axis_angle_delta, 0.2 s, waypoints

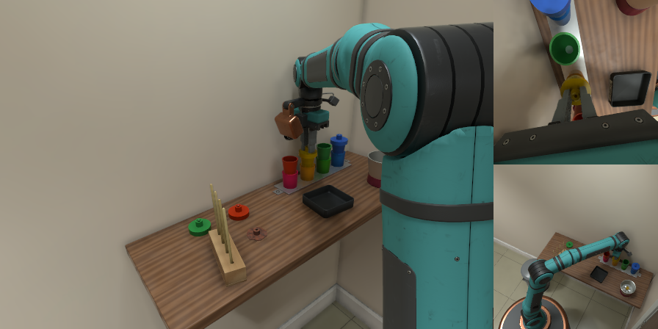R 610 -466 111, 0 0 -100, -100 9 -1, 17. Base. Camera 93 217 458, 69 -58 -42, -66 -75 -6

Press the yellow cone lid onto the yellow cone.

position: 0.1 -0.1 0.0; rotation: 0.14 0.88 -0.45 0.5; gripper: 2.9
base: 0.0 0.0 0.0
